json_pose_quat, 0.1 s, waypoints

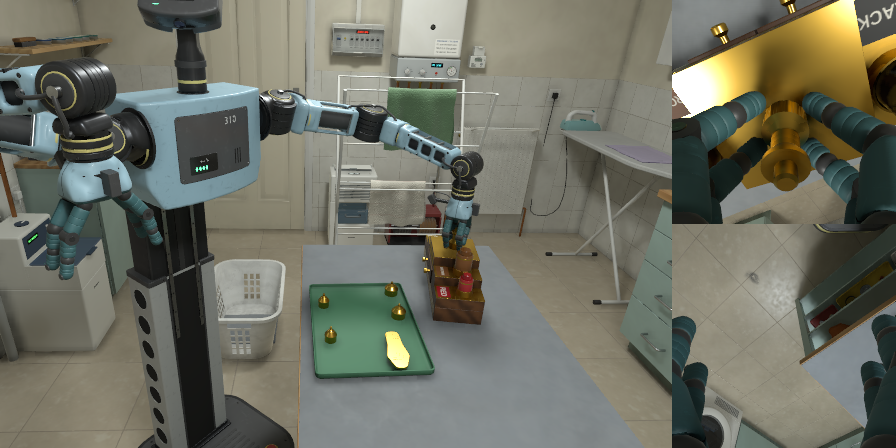R 327 -372 393, 0 0 -100, 0 100 0, 112, tips 19 -66 131, 19 66 131, -19 66 131, -19 -66 131. L 506 490 139, 0 0 -100, -15 99 0, 23, tips 18 20 131, 19 -20 131, -19 -20 131, -19 19 131. Base. Camera 936 -655 707, -54 74 -41, 80 60 4
{"right": {"position": [0.327, -0.372, 0.393], "rotation": [0.001, 0.000, -1.000, -0.001], "gripper": 0.112, "thumb": [0.019, -0.066, 0.131], "index": [0.019, 0.066, 0.131], "middle": [-0.019, 0.066, 0.131], "ring": [-0.019, -0.066, 0.131]}, "left": {"position": [0.506, 0.490, 0.139], "rotation": [0.001, 0.077, -0.997, -0.001], "gripper": 0.023, "thumb": [0.018, 0.020, 0.131], "index": [0.019, -0.020, 0.131], "middle": [-0.019, -0.020, 0.131], "ring": [-0.019, 0.019, 0.131]}, "base": [0.000, 0.000, 0.000]}

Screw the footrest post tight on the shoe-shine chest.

{"left": {"position": [0.505, 0.491, 0.139], "rotation": [0.001, 0.071, -0.997, -0.001], "gripper": 0.014, "thumb": [0.018, 0.015, 0.131], "index": [0.019, -0.015, 0.131], "middle": [-0.019, -0.016, 0.131], "ring": [-0.019, 0.015, 0.131]}}
